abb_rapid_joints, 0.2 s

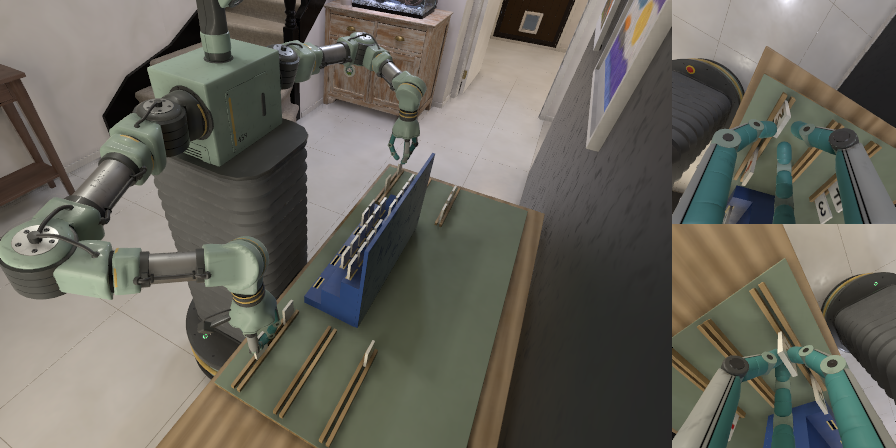R joints 83 75 -97 120 -128 92 80, 388 -383 81, 5 0 -100, -50 87 -2, 2, tips 0 -8 146, 11 6 147, -6 2 145. L joints 73 80 -84 114 -127 94 66, 390 440 88, 5 0 -100, 50 86 3, 20, tips 0 18 146, 15 -9 146, -15 -9 146. Torso joints 371. Base. Camera 704 -700 804, -33 67 -67, 88 48 4
T_ROB_R: MoveAbsJ [82.7,74.5,-96.9,120.3,-128.4,91.7,80.2], vmax, fine, tool0;
T_ROB_R: g_MoveTo 2.0;
T_ROB_R: Set_thumb [0.0,-8.1,145.7];
T_ROB_R: Set_index [10.9,6.3,146.9];
T_ROB_R: Set_middle [-6.1,1.9,145.3];
T_ROB_L: MoveAbsJ [72.9,79.9,-83.9,113.8,-127.2,94.2,66.1], vmax, fine, tool0;
T_ROB_L: g_MoveTo 19.6;
T_ROB_L: Set_thumb [0.0,17.7,146.4];
T_ROB_L: Set_index [15.5,-9.2,146.3];
T_ROB_L: Set_middle [-15.4,-8.6,146.4];
Set_torso [371.4];
Set_base [0.0,0.0,0.0];

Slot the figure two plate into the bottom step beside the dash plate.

T_ROB_R: MoveAbsJ [84.8,72.9,-95.4,126.3,-129.3,96.8,85.2], vmax, fine, tool0;
T_ROB_R: g_MoveTo 0.0;
T_ROB_R: Set_thumb [0.0,2.2,139.8];
T_ROB_R: Set_index [-7.5,-4.5,135.6];
T_ROB_R: Set_middle [8.8,-2.2,136.3];
T_ROB_L: Set_thumb [0.0,17.9,146.4];
T_ROB_L: Set_index [15.2,-9.2,146.2];
T_ROB_L: Set_middle [-15.1,-8.5,146.3];
Set_base [0.1,-0.1,0.0];
